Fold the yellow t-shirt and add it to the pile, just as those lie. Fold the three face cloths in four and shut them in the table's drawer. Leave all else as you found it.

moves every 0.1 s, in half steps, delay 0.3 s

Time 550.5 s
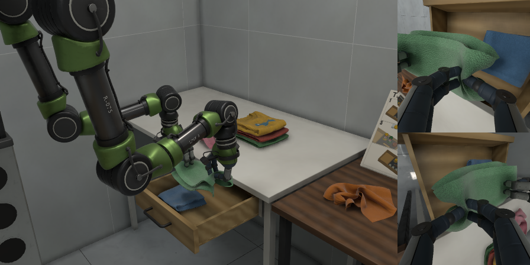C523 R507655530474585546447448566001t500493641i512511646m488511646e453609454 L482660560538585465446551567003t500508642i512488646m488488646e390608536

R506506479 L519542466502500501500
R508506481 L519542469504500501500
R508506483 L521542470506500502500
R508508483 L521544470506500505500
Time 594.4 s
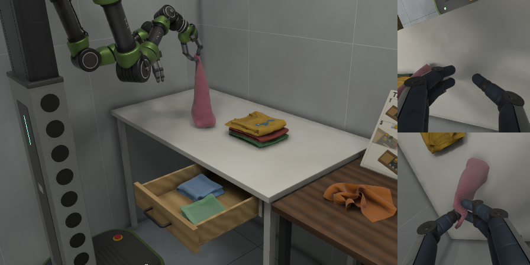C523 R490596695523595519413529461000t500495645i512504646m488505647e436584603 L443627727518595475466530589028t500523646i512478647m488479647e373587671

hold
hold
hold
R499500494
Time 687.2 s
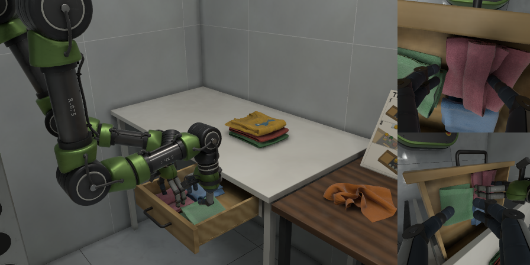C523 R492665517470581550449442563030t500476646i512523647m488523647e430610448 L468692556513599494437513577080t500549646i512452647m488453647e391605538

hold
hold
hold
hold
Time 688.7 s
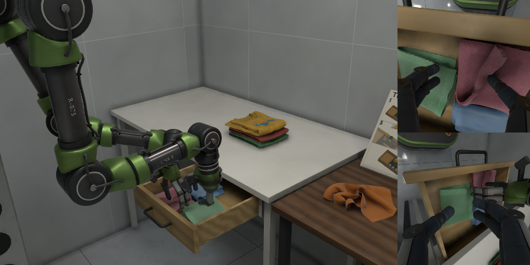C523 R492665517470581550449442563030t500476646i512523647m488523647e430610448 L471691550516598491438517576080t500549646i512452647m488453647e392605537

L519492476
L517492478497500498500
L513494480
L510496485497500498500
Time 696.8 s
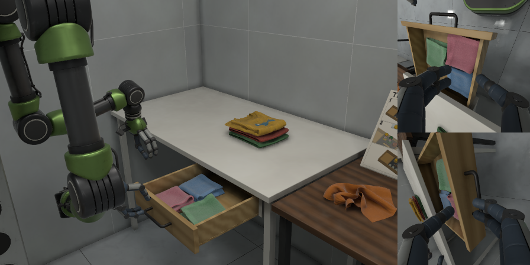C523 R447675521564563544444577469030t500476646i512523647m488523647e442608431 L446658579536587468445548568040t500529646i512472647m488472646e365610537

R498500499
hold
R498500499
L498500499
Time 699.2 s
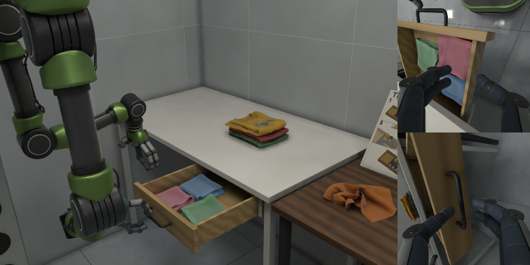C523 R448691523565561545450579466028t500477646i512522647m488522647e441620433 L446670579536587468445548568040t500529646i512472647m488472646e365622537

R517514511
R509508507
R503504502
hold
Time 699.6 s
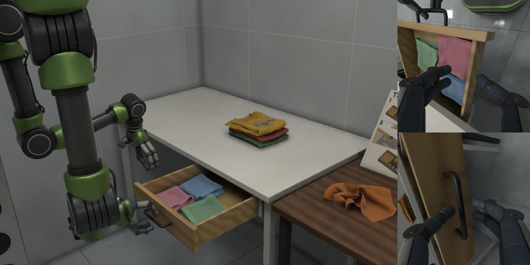C523 R452694526565561545450579466028t500477646i512522647m488522647e438621434 L446670579536587468445548568040t500529646i512472647m488472646e365622537

Rt500504500i500497500m500497500
Rt500506500i500495500m500495500
Rt500506500i500495500
Rt500506500i500495500m500495500
Rt500506500i500495500m500495500
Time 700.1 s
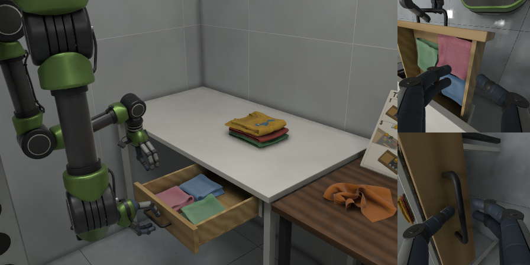C523 R453695527565561545450579466028t500477646i512522647m488522647e437621435 L446670579536587468445548568040t500529646i512472647m488472646e365622537

Rt500506500i500495500m500495500
Rt500506500i500495500m500495500
Rt500506500i500495500m500495500
Rt500500499i500495500m500495500
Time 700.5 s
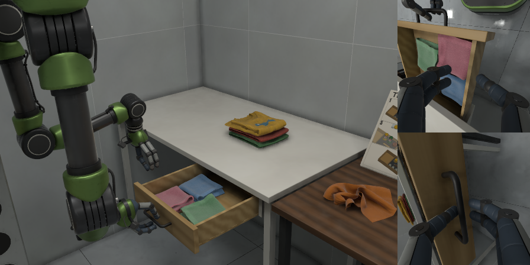C523 R453695527565561545450579466015t500484646i512516647m488516647e437621435 L446670579536587468445548568040t500529646i512472647m488472646e365622537

Ri500495500m500495500
Ri500495500m500495500
Rt500504499i500499499m500499499
Rt500511496i500495497m500495497
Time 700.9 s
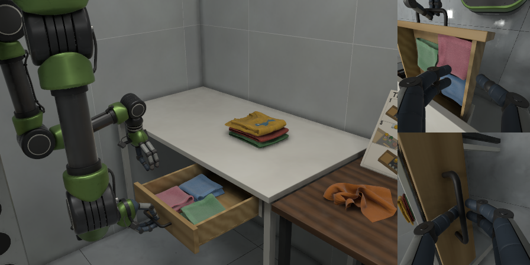C523 R453695527565561545450579466004t500489646i512510647m488510647e437621435 L446670579536587468445548568040t500529646i512472647m488472646e365622537

Rt500519491i500489494m500490494
Rt500524487i500485492m500485492
hold
Rt500519489
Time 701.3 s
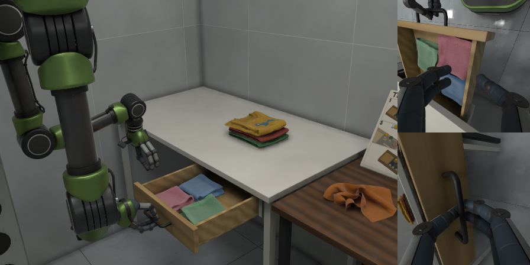C523 R453695527565561545450579466000t500490645i512505645m488505645e437621435 L446670579536587468445548568040t500529646i512472647m488472646e365622537

hold
R498498499
R505498504
R513498510
R519498515
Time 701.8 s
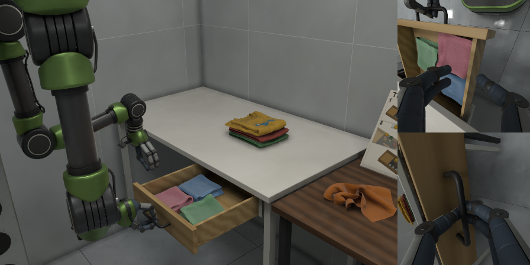C523 R454695527565561545450579466000t500495643i512502644m488501643e437621435 L446671579536587468445548568040t500529646i512472647m488472646e365622537

R525498520
R531500525
R539500528t500514492i500489495m500490495
R547500534t500510495i500492497m500492497
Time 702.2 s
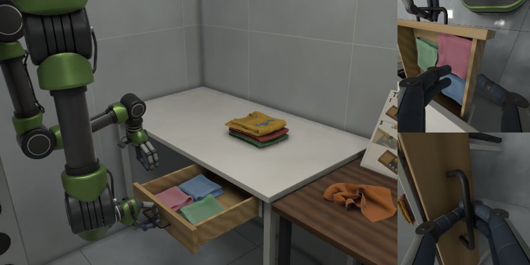C523 R456695529565561545450579466000t500497642i512501643m488501643e436621435 L446670579536587468445548568040t500529646i512472647m488472646e365622537

R550500537t500506497i500495498m500495498
R552500541t500502499i500498499m500498500
R552500541t500498501i500501500m500501501
R552500541t500499501
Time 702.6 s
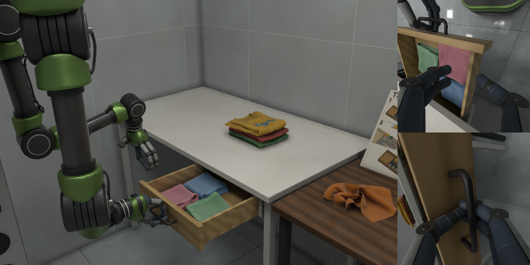C523 R463695534565561546450579466000t500498641i512502644m488502643e433622437 L446670579536587468445548568040t500529646i512472647m488472646e365622537

R553500539t500500501i500498500m500499500
R553500539t500501500m500497499
R552500541t500502500i500496499
R552500541t500503499i500496498m500496498
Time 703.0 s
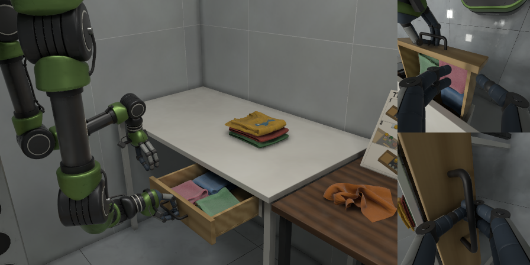C523 R472695541565561545450579466000t500498642i512504644m488504645e431622441 L446670579536587468445548568040t500529646i512472647m488472646e365622537

R552500541t500503499i500495498m500495498
R552500541t500504498i500494498m500494498
R552500541t500505498
R552500541t500505497i500494497
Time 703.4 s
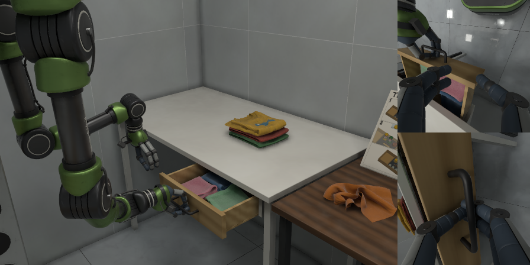C523 R480695548565561545450579466000t500499642i512504645m488504644e430622448 L446670579536587468445548568040t500529646i512472647m488472646e365622537

R553498542t500503499i500495498m500495498
R552498541t500499501i500498500m500498500
R550498540t500497501i500500501m500500501
R546498536t500498501i500499500m500499500
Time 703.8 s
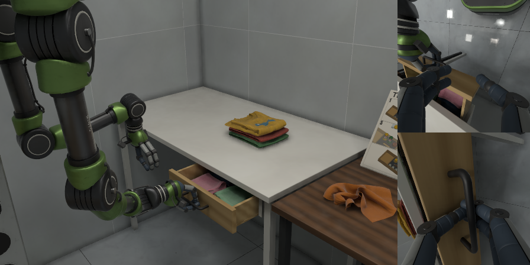C523 R489695555565561545450579466000t500499642i512503645m488504645e432622456 L446670579536587468445548568040t500529646i512472647m488472646e365622537

R541498532t500500501i500497499m500497499
R535498527t500500501
R530498523t500501500i500496498m500496498
R524498519t500502499i500495498m500495498
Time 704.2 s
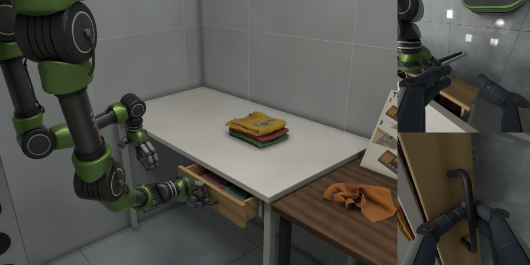C523 R497695561565561545450579466000t500498642i512505646m488505645e435621465 L446670579536587468445548568040t500529646i512472647m488472646e365622537

R517498514t500503499i500494498m500494498
Rt500503499i500494498m500494498
Rt500499501i500497499m500497499
Rt500498501i500499499m500498499
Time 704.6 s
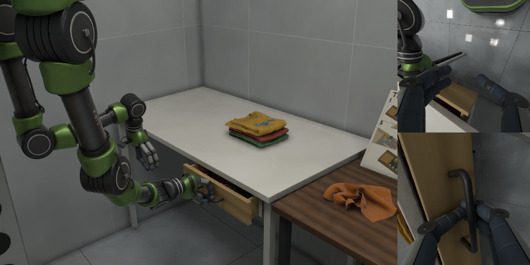C523 R502695565565561545450579466000t500499642i512504645m488504645e437620470 L446670579536587468445548568040t500529646i512472647m488472646e365622537

Ri500498499
Rt500500501i500497499m500497499
R506498505t500501500i500496499m500496499
R513498510
R519500515t500502499i500495498m500495498
R524500519t500499501i500497499m500497499
R525498520
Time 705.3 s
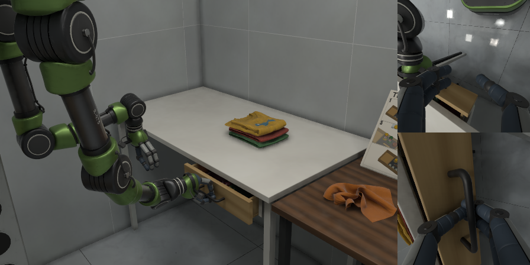C523 R503695565565561545450579466000t500499642i512505646m488505646e438619471 L446670579536587468445548568040t500529646i512472647m488472646e365622537

R524498519
R522498517
R519498515t500501500i500496498m500496498
R516498512i500495498m500495498
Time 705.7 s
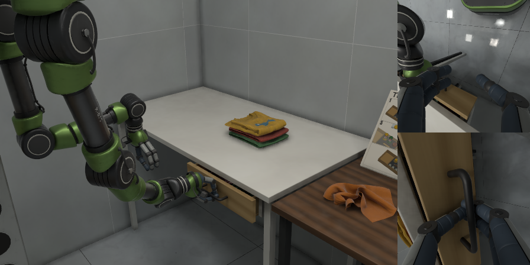C523 R506695568565561545450579466000t500499642i512504646m488505646e440618476 L446670579536587468445548568040t500529646i512472647m488472646e365622537

R514498511t500502499
R513498510t500503499i500494498m500494498
R511498509t500501500i500495498m500495498
R508498506t500499501i500497499m500497499
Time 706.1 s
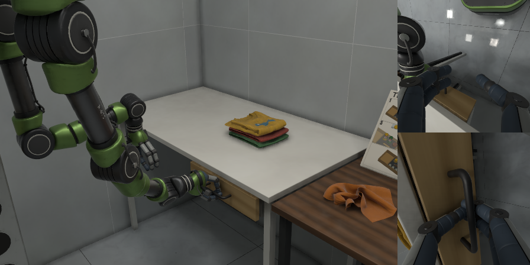C523 R509695570565561545450579466000t500499642i512504646m488505646e442616480 L446670579536587468445548568040t500529646i512472647m488472646e365622537

hold
hold
R505498504t500501500i500496498m500496498
R506498505i500495498m500495498
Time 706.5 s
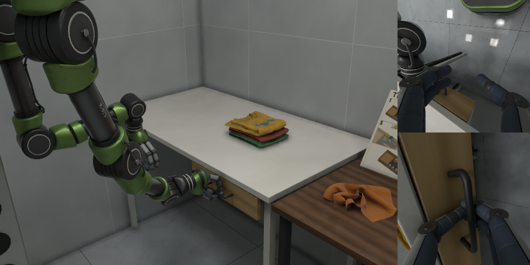C523 R510695571565561545450579466000t500499642i512504646m488504646e443615482 L446670579536587468445548568040t500529646i512472647m488472646e365622537

R509498507t500502499
R511498509t500499501i500497499m500497499
R513498510
hold
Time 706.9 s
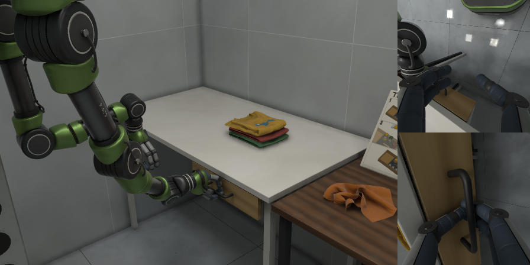C523 R510695571565561545450579466000t500500642i512504646m488505646e443615482 L446670579536587468445548568040t500529646i512472647m488472646e365622537

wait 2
R505498504
R498498499t500498501
R494498495t500495502i500499499m500499500
R491498493t500492502i500502500m500502500
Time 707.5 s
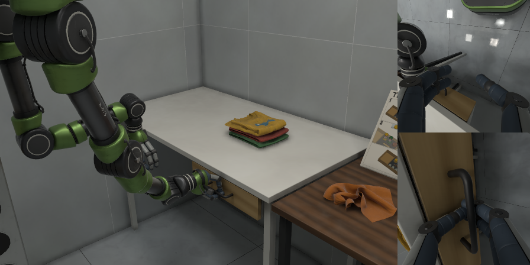C523 R511695572565561546450579465000t500500642i512505646m488505645e444615483 L446670579536587468445548568040t500529646i512472647m488472646e365622537

R487496490t500486503i500510501m500510501
R487496490t500491503i500506501m500505501
R489496491t500485502i500511501m500511501
R492498494t500491501i500504500m500504500
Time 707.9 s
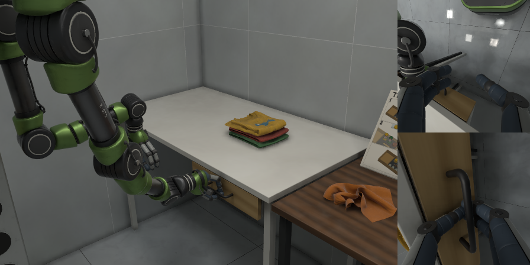C523 R510696571565561545450579466000t500497643i512505646m488505646e443616481 L447671579536587468445548568040t500529646i512472647m488472646e365622537

R494500495t500486500i500508500m500509500
R495498496t500491501i500503500m500503500
R495498496t500488500i500506500m500506500
R495496496t500490501
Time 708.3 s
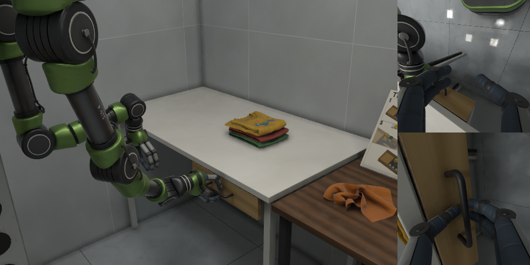C523 R508695570565561545450579466013t500484645i512515647m488515647e441617479 L446670579536587468445548568040t500529646i512472647m488472646e364622537

Rt500491501
R498498499t500493501
R498498499
Rt500496501
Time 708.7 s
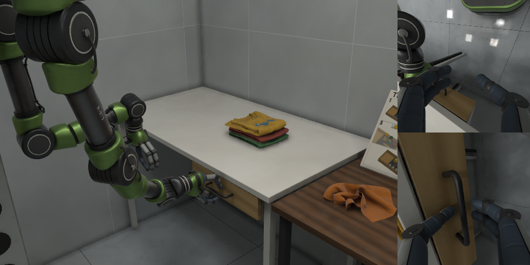C523 R507696569565561545450579466027t500476645i512520647m488520647e441617477 L446670579536587468445548568040t500529646i512472647m488472646e364622537

hold
Rt500498501
hold
Rt500499501 Lt500501500m500499500
R495494496t500500501 L498496499
R488488493i500501500m500501500 L498494499t500502500i500498500m500498500
R480482487t500501501 L496492499502502501500
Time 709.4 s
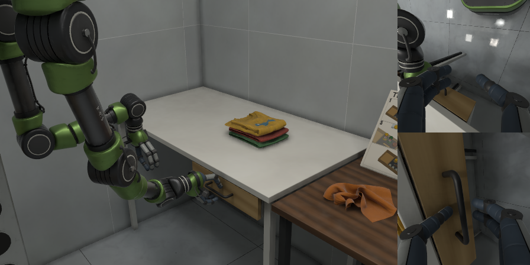C523 R507695569565561545450579466031t500474645i512521647m488522647e440617477 L446670579536587468445548568041t500529646i512472647m488472646e364622537

R474476482t500502500 L496490499502504501500t500503500i500496500m500497500
R469470475 L493486499504504501500m500497500
R467464471t500498499i500504500m500504500 L494484501504504501500t500503500i500497500m500496500
R466460466498504503500 L493482499503506502500t500504500i500496500m500496500
